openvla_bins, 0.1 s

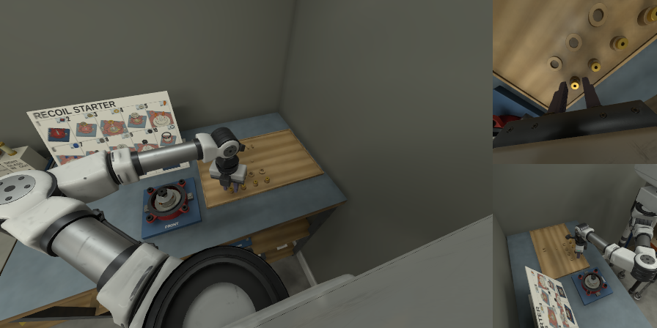R -56 86 632, 1 64 77, 97 18 -15, 29. Base. Camera 574, 0 -65 -76

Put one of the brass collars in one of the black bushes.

128 128 128 128 128 128 0 128 128 128
